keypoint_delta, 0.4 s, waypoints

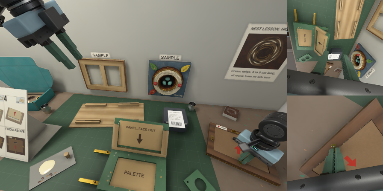R 406 489 234, 0 100 0, -50 0 86, 2. L -197 110 325, 29 93 24, 13 -29 95, 34. Base. Camera 524, 0 58 81, 100 0 0

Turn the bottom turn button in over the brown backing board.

R496511506504499511495499489 L502501503499499499499499499 B500500500
